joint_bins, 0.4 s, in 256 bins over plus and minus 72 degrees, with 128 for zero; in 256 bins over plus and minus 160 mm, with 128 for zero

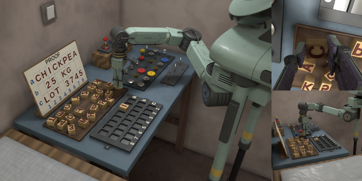R joints 42 99 -77 106 -78 99 -140, 690 100 76, 0 0 -100, -44 90 0, 35. Torso joints 573. Base. Camera -145 913 852, 54 -61 -58, -74 -68 2

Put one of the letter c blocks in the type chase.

125 135 128 136 135 123 192 61 128 128 128 128
